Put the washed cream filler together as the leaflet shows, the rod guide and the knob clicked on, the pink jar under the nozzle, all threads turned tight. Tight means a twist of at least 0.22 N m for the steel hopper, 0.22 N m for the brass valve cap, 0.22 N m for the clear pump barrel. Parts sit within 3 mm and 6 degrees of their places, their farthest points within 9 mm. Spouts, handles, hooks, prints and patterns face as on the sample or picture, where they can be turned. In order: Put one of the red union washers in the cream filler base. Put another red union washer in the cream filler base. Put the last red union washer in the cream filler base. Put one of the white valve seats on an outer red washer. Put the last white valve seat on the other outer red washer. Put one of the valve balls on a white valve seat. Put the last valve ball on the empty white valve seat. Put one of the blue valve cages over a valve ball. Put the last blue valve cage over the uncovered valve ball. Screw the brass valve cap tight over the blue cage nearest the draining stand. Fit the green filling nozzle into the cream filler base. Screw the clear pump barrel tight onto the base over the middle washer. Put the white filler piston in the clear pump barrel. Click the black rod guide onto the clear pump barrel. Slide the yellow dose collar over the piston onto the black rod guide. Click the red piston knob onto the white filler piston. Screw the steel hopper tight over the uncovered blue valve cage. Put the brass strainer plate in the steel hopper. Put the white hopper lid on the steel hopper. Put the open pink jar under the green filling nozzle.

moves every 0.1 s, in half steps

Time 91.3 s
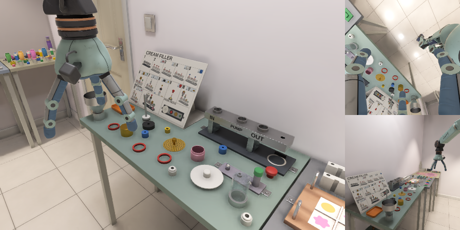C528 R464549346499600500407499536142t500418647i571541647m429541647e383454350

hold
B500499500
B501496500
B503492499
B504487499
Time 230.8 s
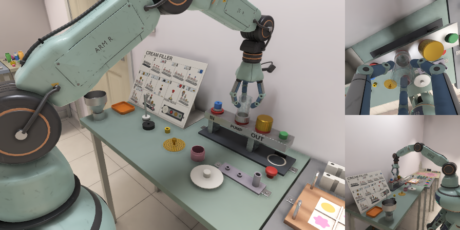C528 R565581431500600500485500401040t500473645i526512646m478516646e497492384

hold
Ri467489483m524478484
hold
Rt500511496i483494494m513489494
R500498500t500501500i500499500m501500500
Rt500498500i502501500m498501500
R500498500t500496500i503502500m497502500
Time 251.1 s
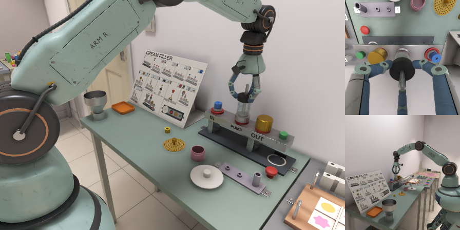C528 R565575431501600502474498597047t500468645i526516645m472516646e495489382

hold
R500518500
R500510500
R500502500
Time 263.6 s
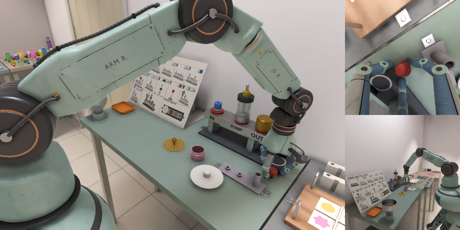C528 R580620387500600501404500528049t500468647i528516647m472516647e514504367

hold
Rt500505500i496498500
Rt500505500i496498500m505497500
Rt500505500i496498500m505497500
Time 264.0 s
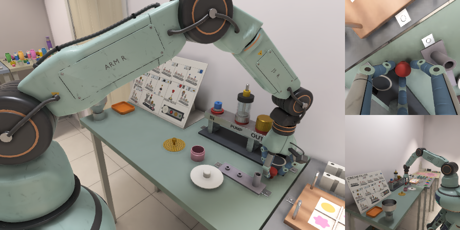C528 R580620387500600501404500528036t500474647i523514647m478513647e514504367

Rt500505500i496498500m505497500
Rt500505500i496497500m505497500
Rt500502499i497498499m504498498
Rt500506497i492495496m509495495
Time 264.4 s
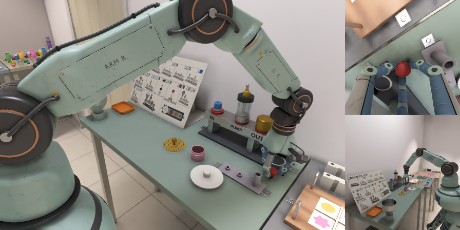C528 R580620387500600501404500528032t500477647i522512647m480511647e514504367

Rt500510495i486492493m513492493
Rt500511495i486492493m513492493
Ri486493494
hold
hold
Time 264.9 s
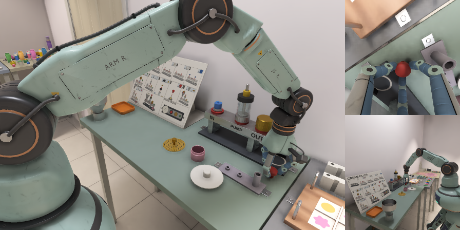C528 R580620387500600501404500528030t500478646i521512646m481511646e514504367

R500486500t500510496
R495468502
R487442505500508500500
R477422512500518500500
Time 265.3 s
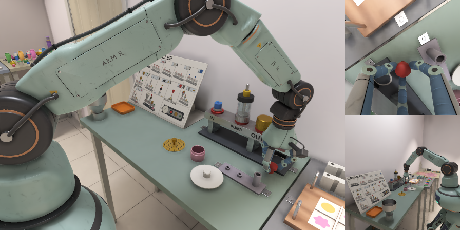C528 R579613388500600501405500531030t500478646i521512646m481511646e511499367

R469408521500528500500
R464404528500536500500
R464406537500540500500
R466406544499546502500
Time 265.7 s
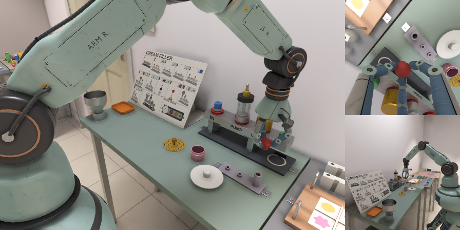C528 R572593394501600501415500553030t500478646i521512646m481511646e501485368

R469410552499550502500
R475412559502550501500
R479412565502550501500
R481418568499548502500
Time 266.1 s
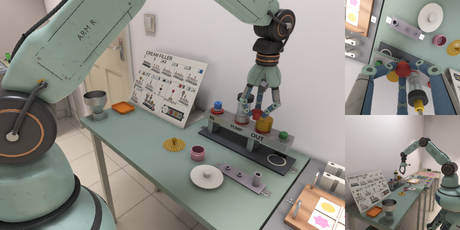C528 R566574406501600500440500580030t500478646i521512646m481511646e492478370

R487420575499546502500
R495426576502542501500
R499432578502536501500
R503442573502528501500
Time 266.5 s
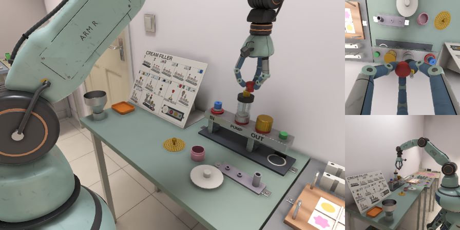C528 R564557422501600500468500595030t500478646i521512646m481511646e491481376

R505464554500516500500
R505484535
R503494519
hold
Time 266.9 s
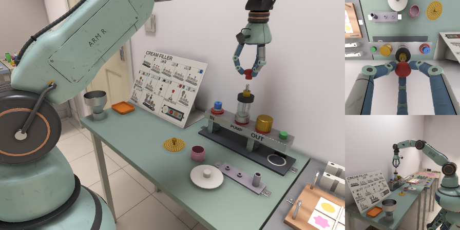C528 R565552431501600499475501597030t500478646i521512646m481511646e494486381

hold
hold
hold
R502512501t500517492i478487488m521489488
R502522501t500525486i469482478m531483478
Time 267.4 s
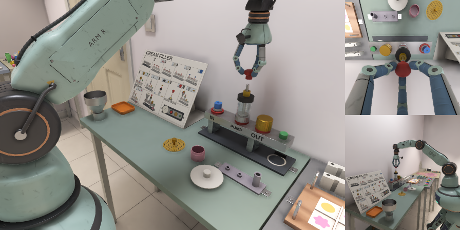C528 R565553431501600500475500597029t500478646i521512646m481511646e494486381

R502524501t500526486i468481478m532483478
R500520500i468481477
R500518500
R500516500
